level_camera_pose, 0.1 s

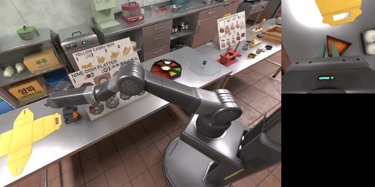R -462 633 421, -27 96 -11, -37 0 93, 20. Base. Camera 670, -5 72 69, 100 7 0
R385658355473596489463500593020 B500500500

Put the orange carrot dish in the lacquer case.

R384659355473596489463500593020
